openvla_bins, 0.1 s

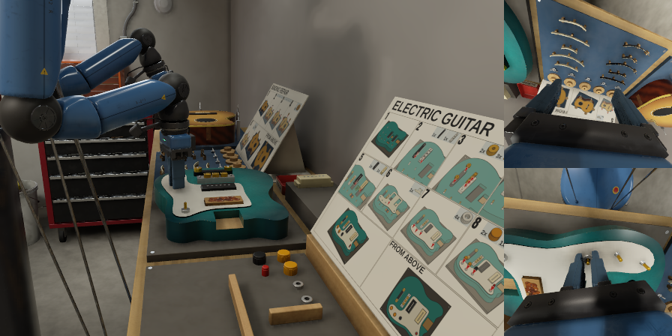R -183 34 1004, -1 96 28, -47 -26 85, 17. L -250 -187 1316, 34 86 38, -33 -27 91, 94. Base. Camera 1260, 1 -96 -28

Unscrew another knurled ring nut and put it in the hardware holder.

128 128 128 129 84 115 21 128 128 128 128 128 128 255 128 128 128
